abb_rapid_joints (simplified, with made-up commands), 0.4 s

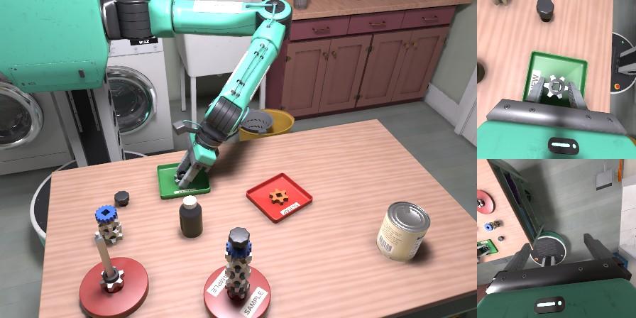R joints 138 29 -124 70 -50 99 -149, 636 -257 409, 0 0 -100, 0 -100 0, 110. L joints 99 78 -116 113 115 -56 116, 473 332 20, 3 -53 -85, -100 -6 0, 48. Torso joints 466. Base. Camera 1256 330 737, -75 14 -65, 17 98 2
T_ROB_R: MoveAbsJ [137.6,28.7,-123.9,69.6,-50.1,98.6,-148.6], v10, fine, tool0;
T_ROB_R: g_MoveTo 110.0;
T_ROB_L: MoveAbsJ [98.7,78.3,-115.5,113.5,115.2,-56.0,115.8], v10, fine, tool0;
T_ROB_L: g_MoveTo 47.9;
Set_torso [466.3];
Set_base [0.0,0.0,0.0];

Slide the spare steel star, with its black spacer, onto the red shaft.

T_ROB_L: MoveAbsJ [99.3,78.6,-115.0,113.8,115.2,-56.9,116.5], v20, fine, tool0;
T_ROB_L: g_MoveTo 37.9;
Set_base [0.1,-0.1,0.0];
